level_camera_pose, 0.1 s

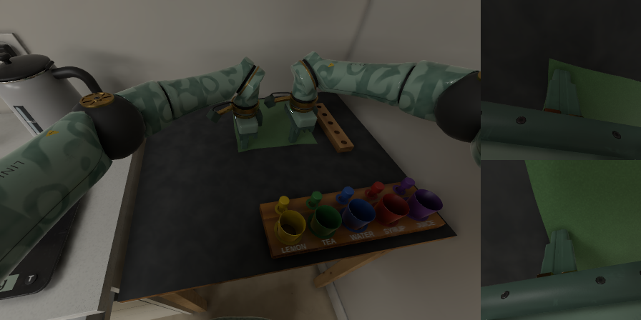R 163 441 458, 1 100 2, -17 -2 99, 0. L 11 441 432, 0 100 1, -17 -1 99, 0. Base. Head 0 50. Camera 1335, 0 77 64, 100 0 0
R541610364501600502483498599000 L503610358500600501483499599000 B500500500 E500500

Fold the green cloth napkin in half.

R540611361501600501483499599000 L502611355500600500483500599000
